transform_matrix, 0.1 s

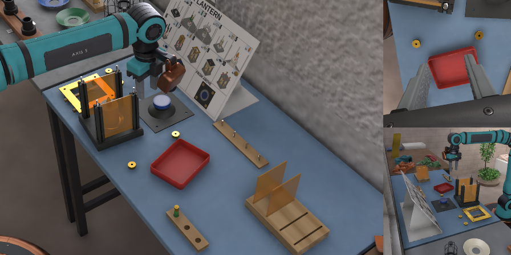R 580 -275 1051, 0 -1 -100, 99 -14 0, 45. Base. Camera -427 -956 2105, 63 33 -70, 50 -86 4
matrix: 0.136 0.991 0.003 0.580 0.991 -0.136 -0.007 -0.275 -0.006 0.004 -1.000 1.051; gripper: 0.045
base: 0.000 0.000 0.000

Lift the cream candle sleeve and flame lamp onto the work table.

matrix: 0.339 0.941 0.003 0.582 0.941 -0.339 0.002 -0.200 0.003 0.002 -1.000 1.051
